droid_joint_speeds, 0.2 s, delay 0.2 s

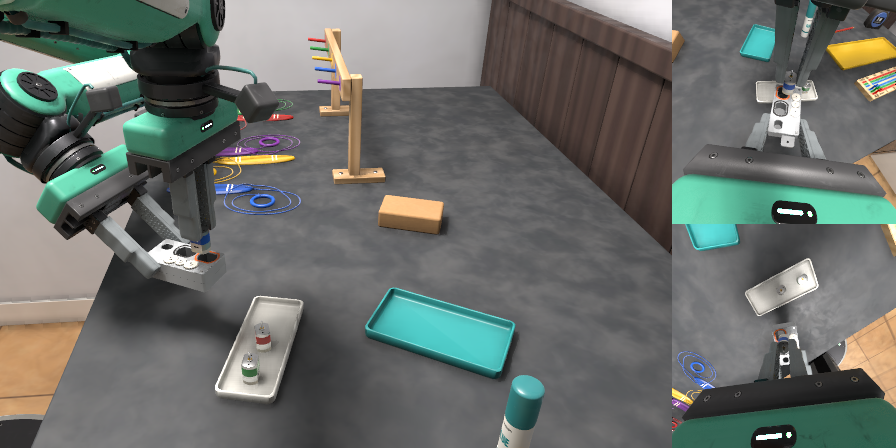R joints 110 35 -114 117 -80 72 111, 490 -127 138, -1 0 -100, -56 -83 1, 14. L joints 64 16 -92 128 -165 85 76, 446 -101 89, 64 -43 -64, -56 -83 0, 41. Torso joints 591. Camera 539 -632 432, 15 84 -52, 98 -18 1

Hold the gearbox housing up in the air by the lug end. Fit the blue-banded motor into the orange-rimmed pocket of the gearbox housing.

[-0.03, -0.04, -0.02, -0.02, -0.06, -0.02, 0.03, 1.00, 0.00, 0.00, 0.00, 0.00, 0.00, 0.00, 0.00, 0.71, 0.000]
